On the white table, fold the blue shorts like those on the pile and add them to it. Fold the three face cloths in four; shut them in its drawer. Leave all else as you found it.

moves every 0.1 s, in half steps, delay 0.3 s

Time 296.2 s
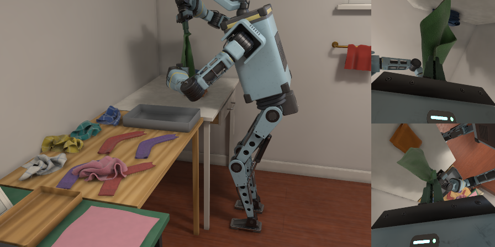C521 R498574842510591461567464435005e549559902 L495622824530508595405500530003e505621699

R498508494496494508500 L488494468485500505500
R496510495496494508500 L487496466482500504500e480454471
R496510493495494510500 L487494466483500506500e480450471
R496512493495494510500 L486494464481500506500
R496512493495494510500 L486492464481500506500
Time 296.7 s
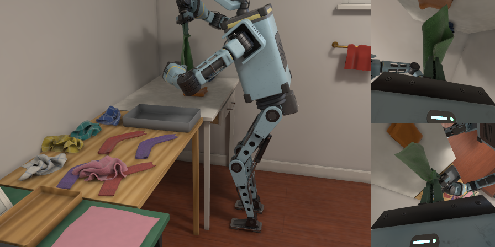C521 R497576841506590457573467440005e551561904 L492621816529523593405501530003e501611691

R496514493495494510500 L486492463481500506500
R495514491495494512500 L486492463481500506500
R495516491494494513500 L486492463478500505500
R497516490493492511500 L486490463478500505500
R497518490493492511500 L486488463479500507500
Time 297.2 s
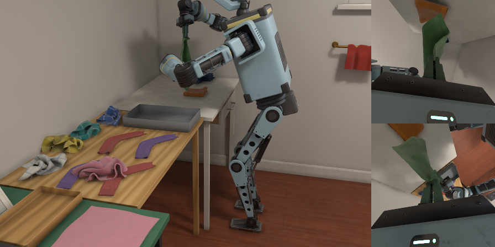C521 R496580838499588453579472445005e552565905 L488619806527540587405500530003e498599684

R494518487495492512500 L485488461479500507500e494454483
R494518487495494512500 L486486463479500507500e496456487
R494520487494494513500 L486486464477500507500
R494520487494492513500 L487486466477500507500
R496522487495492510500 L487486466478500505500
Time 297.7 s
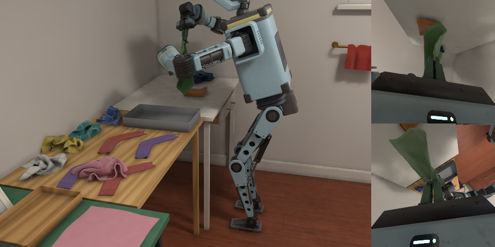C521 R495585835493585448585478452005e554570907 L484616795524559577404500529003e496587679

R493520485495494510500 L487484466478500505500
R493522484494494513500 L487486466479500507500
R494522483494492513500 L488486468479500507500
R493520484495494510500 L488484470481500506500
R493520484495494510500 L489484472481500506500
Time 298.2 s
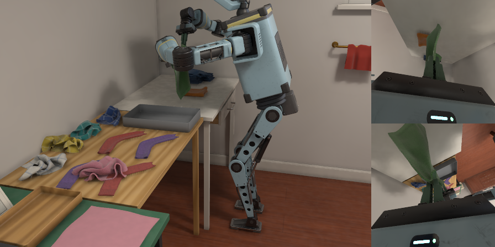C521 R493590831487581442590485459005e555575908 L480612786520575563404500529003e496579678

R494520483495494510500 L489486472481500506500
R494520483495494510500 L490486476481500506500
R493520484495494510500 L491486478481500506500e496470506
R493520484495494510500e499510498 L491486478482500504500
R493518484497494509500 L491486478484500503500
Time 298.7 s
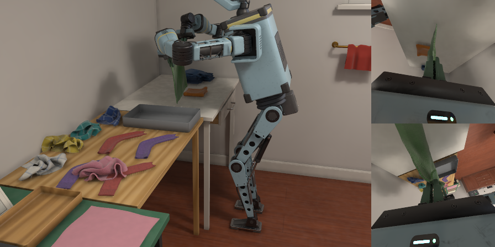C521 R492596827483576437593491465005e556581907 L477608778515586549404500529003e495572679

R495516485497494509500 L491488480485500505500
R495516485496496508500 L493488484485500505500
R493514485496496508500 L493488485487498504500
R494512487498496507500 L496490487489498504500
R498508492 L497494490492500502500
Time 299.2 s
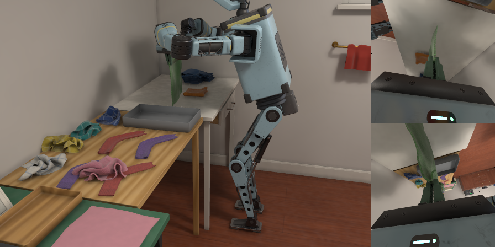C521 R490601822480572434595498469005e556585907 L475604772511593535404500529003e494566681

hold
hold
hold
hold
hold
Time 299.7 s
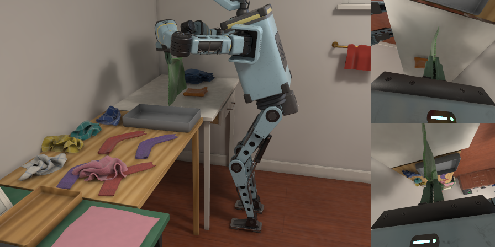C521 R489603820479571433596500471005e556586906 L474603770509595529404500529003e493564682

hold
hold
hold
hold
hold
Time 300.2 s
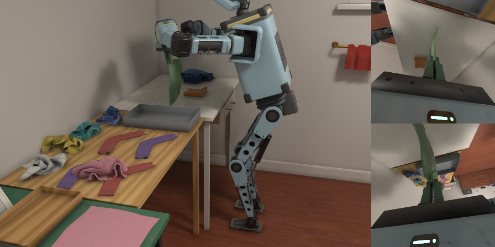C521 R489603820479571433596500471005e556586906 L474603770509595529404500529003e493564682

hold
hold
hold
hold
hold
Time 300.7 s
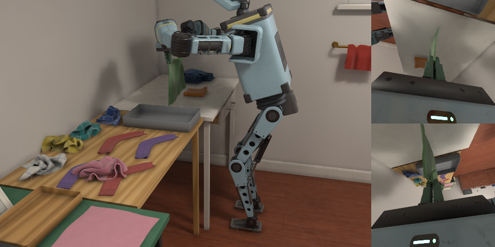C521 R489603820479571433596500471005e556586906 L474603770509595529404500529003e493564682

hold
hold
hold
R500502500
R497506499 L498502501
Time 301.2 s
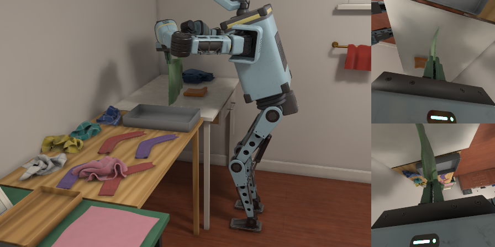C521 R489603820479571433596500471005e556586906 L474603770509595529404500529003e493564682

R496512499 L496504499
R494518500 L493504498
R493520498 L493504498
R493520498 L493504498
R493520498 L492506496
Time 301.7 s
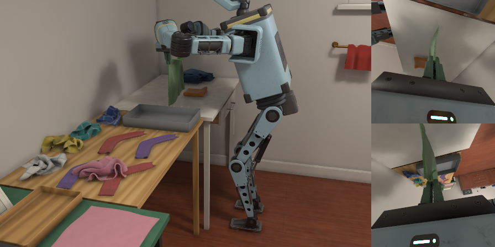C521 R488605820479571433596500471005e555587906 L473603770509595529404500529003e493565682

R493520498498500501500 L492506496
R493520498 L493504498
R494518500 L493502498
R494514500 L493502498
R496508499
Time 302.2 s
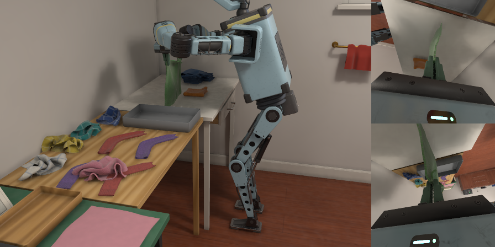C521 R486611820479570432596500471005e555591905 L471605769509595529404500529003e493566682

hold
hold
hold
hold
hold
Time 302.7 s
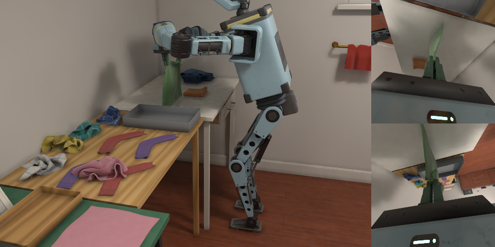C521 R485613819479570432596500471005e555592904 L470605769509595529404500529003e493566682

hold
hold
hold
hold
hold
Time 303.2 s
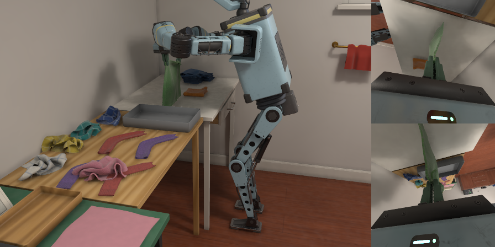C521 R485613819479570432596500471005e555592904 L470605769509595529404500529003e493566682

hold
hold
hold
hold
hold
hold
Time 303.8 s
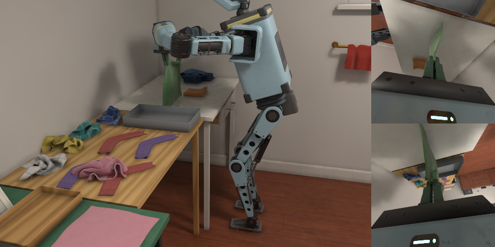C521 R485613819479570432596500471005e555592904 L470605769509595529404500529003e493566682

R516510497501498502500 L515510495503500501500
R529522493501498504500 L529520491503500503500
R535526491501500504500 L534524489501500504500
R535524491502500506500 L535524491501500504500
R533526491 L533524491501500504500
R532524489503498503500 L532524489501500504500e514502479
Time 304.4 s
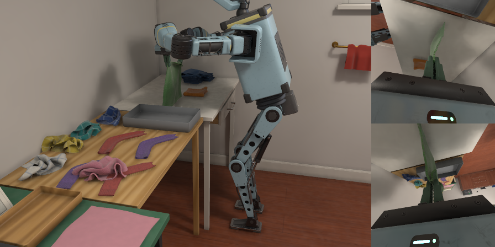C521 R490616818478570432596502471005e558594906 L474608768507595531404498529003e495568678

R534524489503498503500 L534524489
R535524491501500504500 L534522489501500504500
R535528491 L535526491
R533524491501500502500 L534524489501500502500
R532524489501500504500e518504509 L532524489501500502500
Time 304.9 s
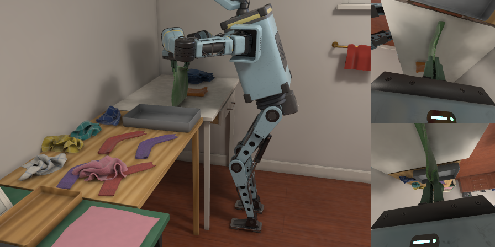C521 R499622816476571433596506472005e564596908 L484615765504595532404494529003e499570672

R532526489 L530524490
R531528492 L531526492
R529530493 L529528493
R527532491499500498500 L527532491499500498500
R525532492499500496500 L527532491499500496500
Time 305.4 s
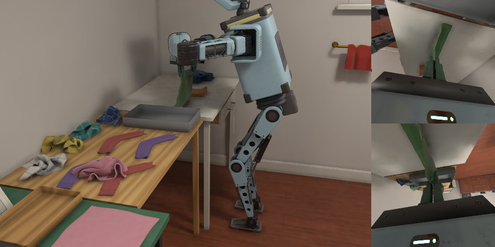C521 R508630813475570434596508472005e570599910 L493621762502595532405492529003e502573668

R525532494499500496500 L527532491499500496500
R525536494499500496500 L525534492499500496500
R523538493500500494500 L525536492498500494500
R521538493 L523538493498500494500e503510497
R521538493499498496500 L521538493499500496500
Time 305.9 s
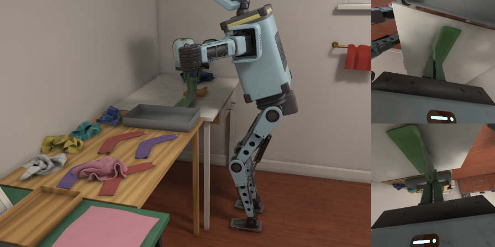C521 R516638811476570433596505471005e574603910 L500630760505595531404495529003e504577665

R520536496499500496500 L517536494499500496500
R512522498499500496500 L512522498
R504508499
hold
hold
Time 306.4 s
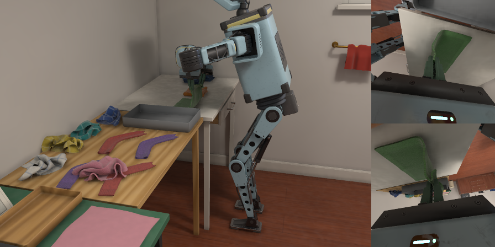C521 R521648809480571433596500471005e577607909 L506640758509595530404500529003e505580665

hold
hold
hold
R494502502499500498500 L489504499499500496500
R489504504500500494500 L481506500496500493500
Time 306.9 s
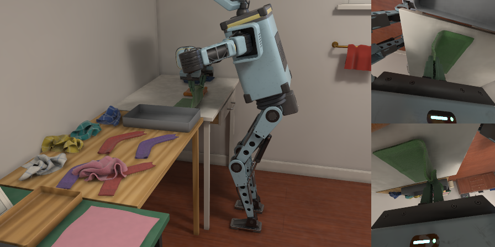C521 R521649809480571432596500472005e577607909 L506641759509595530404500529003e505580665

R484506503502500493500 L475508502495500491500
R482506504499500492500 L472510503495500491500
R483508506499500492500 L471512501495500491500
R483510506501500491500 L471512501495500491500
R481512506501500489500 L472514503494500489500
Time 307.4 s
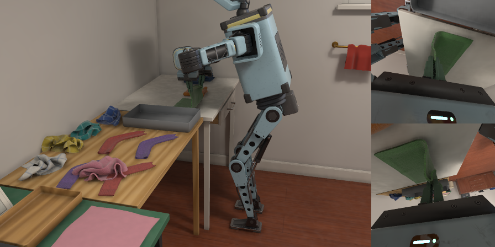C521 R519650810483572433596496472005e574608908 L502642759514595527404506529003e503581668

R481512506501500489500 L470516504494500489500
R480512504501500489500 L470518504492500490500
R480512504501500489500 L470518505492500488500
R478514505503498489500 L470520505492500488500
R478516505502498487500 L470522505494500487500e481504533
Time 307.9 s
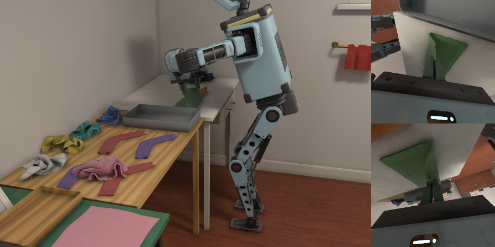C521 R514653811490573433595487471005e570608906 L494646760523595522406516529003e499583673

R480518504502500487500e477498487 L472526505494500487500
R480518504501500489500 L472526505492502488500
R480516504501498489500 L475528506492502488500
R482518504502500487500 L475528506492500488500
R484518503503500489500 L477528506492500488500
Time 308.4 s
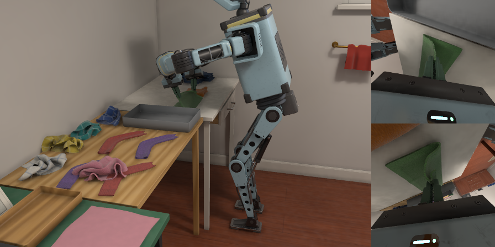C521 R508657812499575434593477472005e563609902 L486652761535593516409529528003e494585683

R488518502503498491500 L480528504492502490500
R490518503502498493500 L482526504493502492500
R489518504502498493500 L482526504493502492500
R490520503503498491500 L484526503493502492500
R492518502504498492500 L486526502493502492500
